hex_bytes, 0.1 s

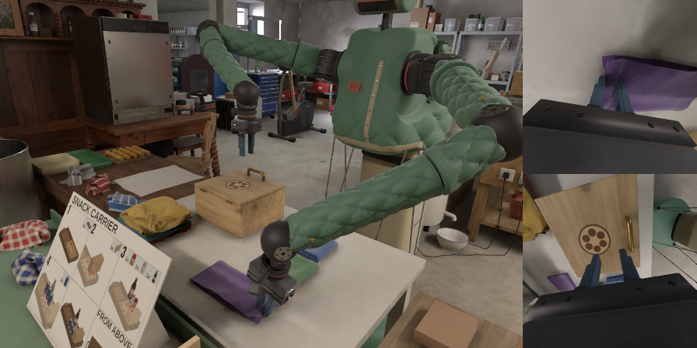R -46 362 1214, 0 100 0, 67 0 74, 34. L 20 599 684, -14 98 14, -73 -20 66, 17. Camera 616, 1 35 94, 100 -2 0

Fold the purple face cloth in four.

800800800800800800B1280080180081A7FF800DFB
